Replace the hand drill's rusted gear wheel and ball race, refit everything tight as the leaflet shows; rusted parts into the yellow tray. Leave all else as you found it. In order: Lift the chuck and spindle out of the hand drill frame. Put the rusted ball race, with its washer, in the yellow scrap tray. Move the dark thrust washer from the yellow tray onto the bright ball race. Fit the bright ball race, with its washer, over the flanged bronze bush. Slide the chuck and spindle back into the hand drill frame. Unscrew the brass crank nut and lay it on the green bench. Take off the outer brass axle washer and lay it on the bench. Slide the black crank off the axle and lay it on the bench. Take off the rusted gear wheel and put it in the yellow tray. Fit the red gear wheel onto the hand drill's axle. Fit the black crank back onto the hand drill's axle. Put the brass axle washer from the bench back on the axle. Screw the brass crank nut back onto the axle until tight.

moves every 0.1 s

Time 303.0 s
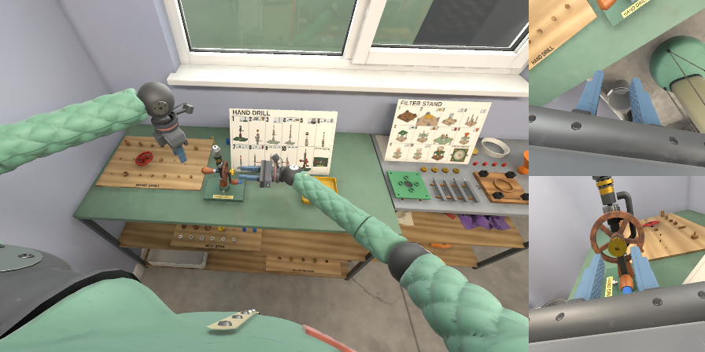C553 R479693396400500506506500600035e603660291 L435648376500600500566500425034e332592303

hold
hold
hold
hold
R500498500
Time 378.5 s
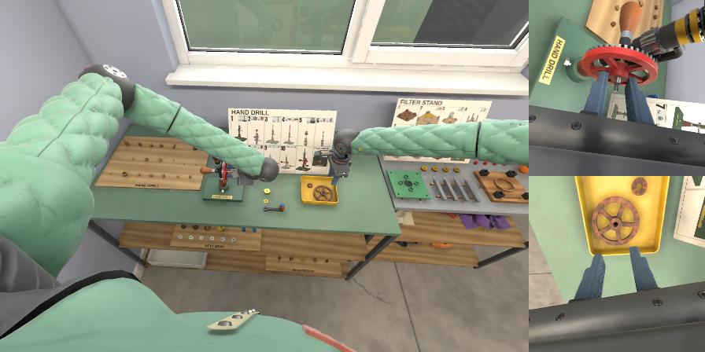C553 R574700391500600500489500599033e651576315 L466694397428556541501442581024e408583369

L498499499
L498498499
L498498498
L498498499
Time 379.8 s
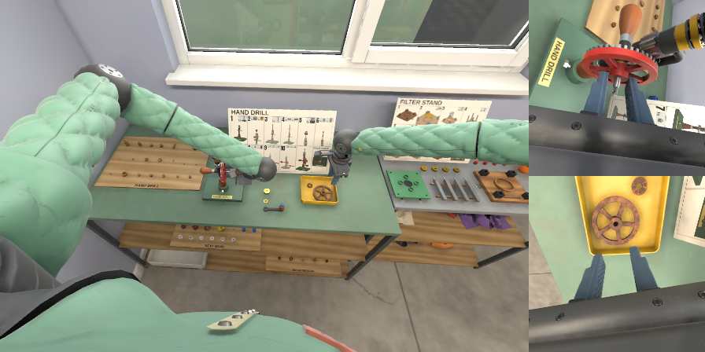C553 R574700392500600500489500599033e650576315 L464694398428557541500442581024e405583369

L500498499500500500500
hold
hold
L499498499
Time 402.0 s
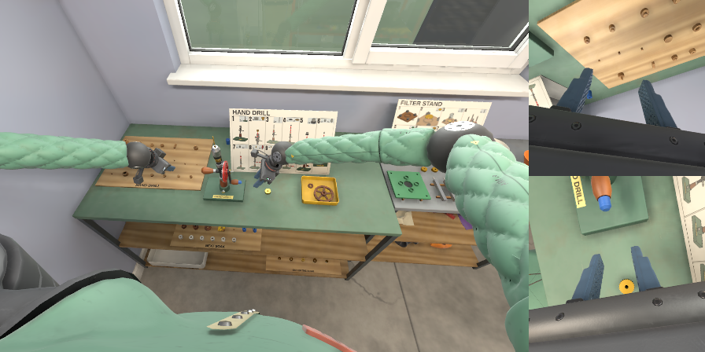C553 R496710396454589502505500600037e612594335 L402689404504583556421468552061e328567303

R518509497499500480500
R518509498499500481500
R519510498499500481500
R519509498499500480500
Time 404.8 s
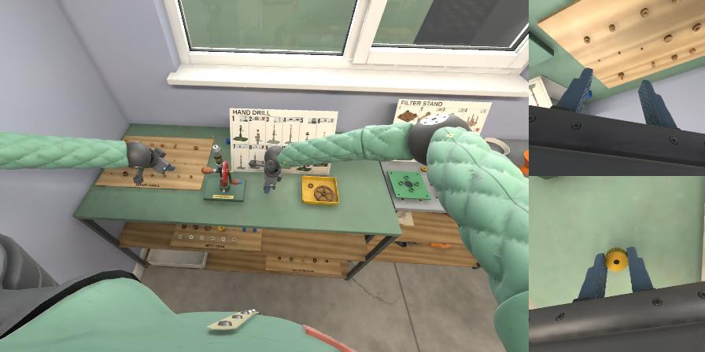C553 R507722395482598501505500600027e603594338 L403689404504583556421468552061e328567303

R489490499501500520500
R487490499501500520500
R486489499501500520500
R485487500502500520500
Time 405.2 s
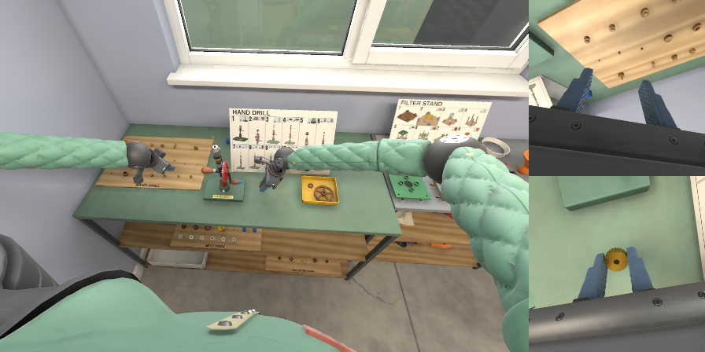C553 R501718395455589502505500600027e613603331 L402689404504583556421468552061e327567303

R485486500502500520500
R485486499501500520500
R484485499501500520500
R484484499501501520500
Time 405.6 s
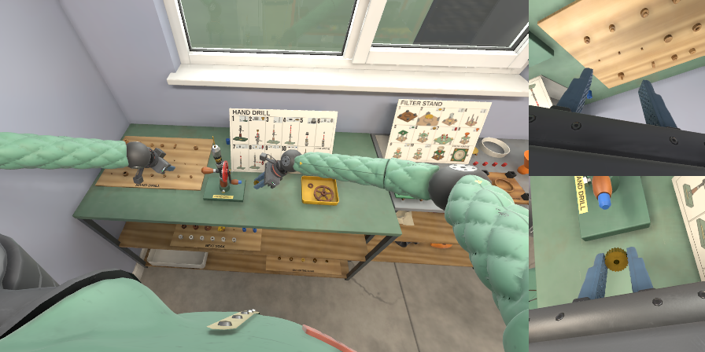C553 R494713396432573503505500600027e620617321 L402689404504583556421468552061e327567303

R483483499502501520500
R484483499502500520500
R484483499501500520500
R483482499501500520500
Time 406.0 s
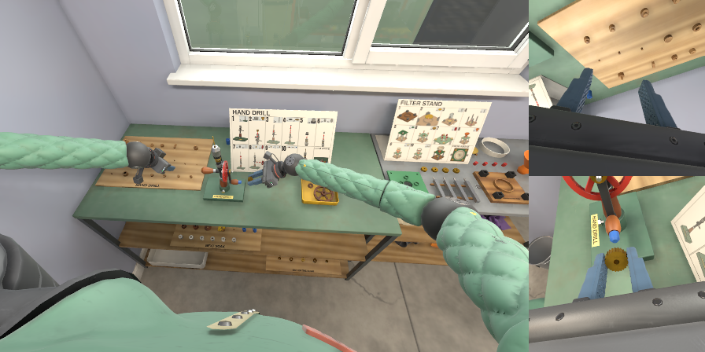C553 R487706396414551504505500600027e620634310 L402689405504583556421468552061e327567303

R483481499501500520500
R484481499502500520500
R484481499502500520500
R485481500501500520500
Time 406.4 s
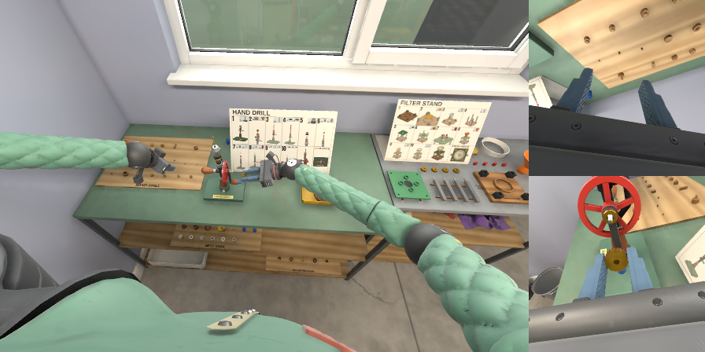C553 R480699396403525504505500600027e612650299 L402689405504583556421468552061e327567304

R484480499501500520500
R485480499501500520500
R488484499501500516500
R494491499
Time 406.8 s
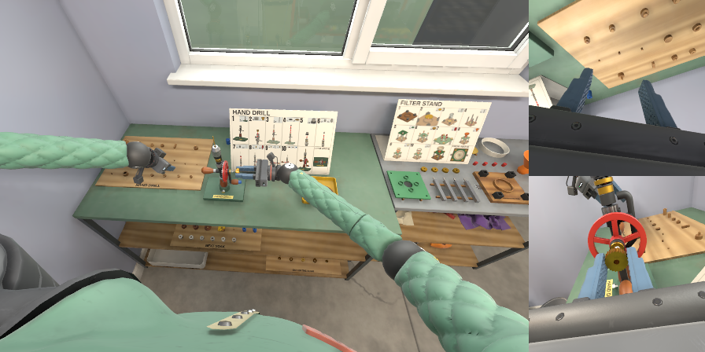C553 R475692397400500504504500600027e600660292 L402689405504583556421468552061e328567304

hold
R501497499
hold
R499499499
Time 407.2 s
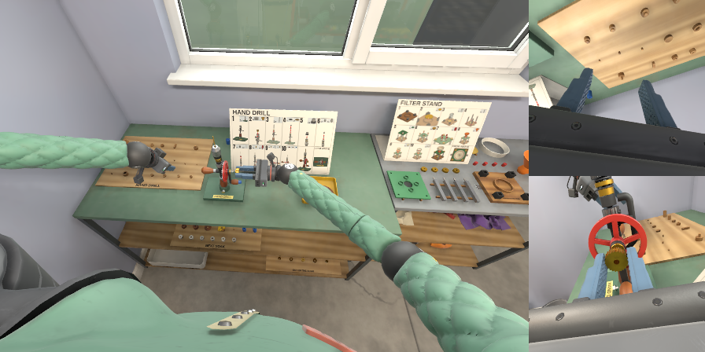C553 R475692397400500504504500600027e599661292 L402689405504583556421468552061e328567304

R497499499
R495499499
R495499499
R495499499
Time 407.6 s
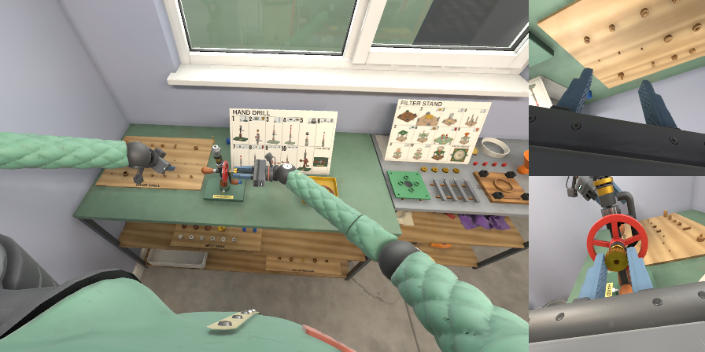C553 R472693397400500504504500600027e598661292 L402689405504583556421468552061e328567304

R496498499
R496498499
R496498499
R495498499
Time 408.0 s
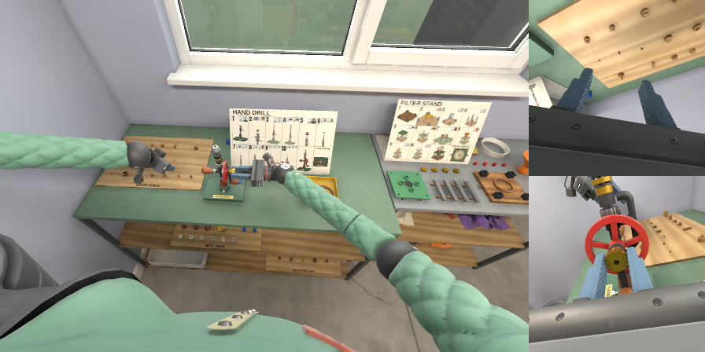C553 R470693397400500505505500600027e596661293 L402689405504583556421468552061e328567304

R495498499
R501498498
hold
hold
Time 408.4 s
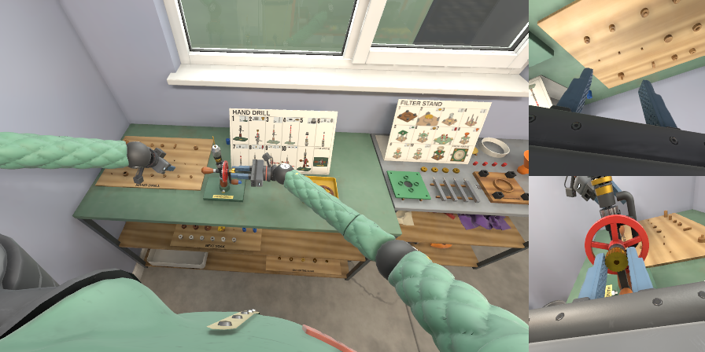C553 R470693397400500505505500600027e596661293 L402689405504583556421468552061e328567304

hold
hold
hold
R500498498478499502500
R500498498456499503500
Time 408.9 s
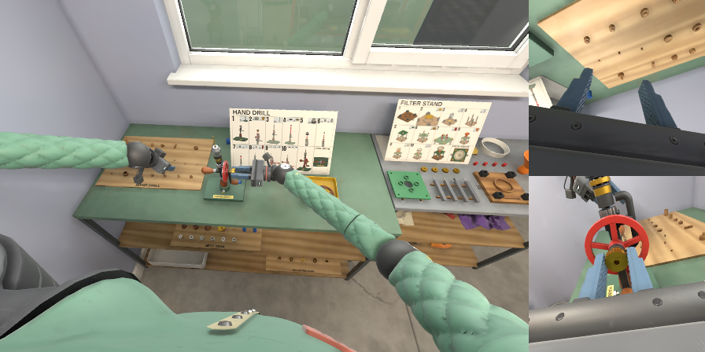C553 R470693397400500505505503600027e597661293 L402689405504583556421468552061e328567304

R500497498446499503500
R500497498445499503500
R501497498445499503500e504482520
R500497498446499503500
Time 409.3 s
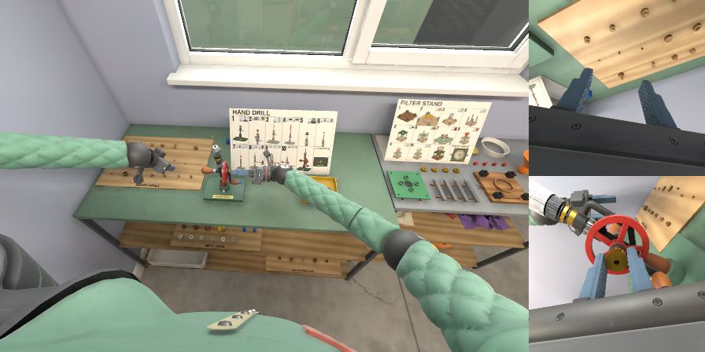C553 R470693397400499505502578562027e601655298 L402689405504583556421468552061e328567304

R500497498445499503500
R500497498445499503500
R500497498445499503500
R500496498446499503500
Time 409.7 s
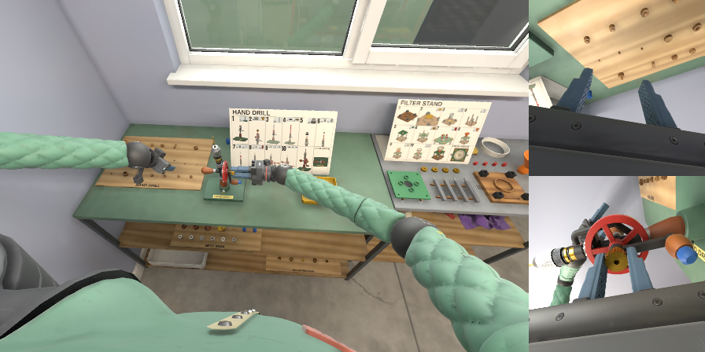C553 R470692396400500505499599487027e605648304 L402689405504583556421468552061e328567303

R500496498446499503500e498478522
R500496498446499503500
R500496499445499503500
R500496499445499503500
